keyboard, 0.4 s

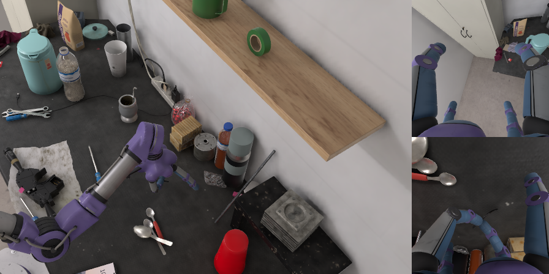R -71 1222 768, 12 99 6, 22 -9 97, 0, tips 0 -7 164, 127 0 172, 0 9 165, -124 0 173. L -1066 557 1191, 12 73 67, 99 -10 -6, 195, tips 0 110 179, 110 0 179, 0 -110 179, -110 0 179. Camera 1268, 5 78 62, 100 -7 0

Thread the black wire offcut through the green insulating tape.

R> a1 r19 i2 l4 index -3 0 1
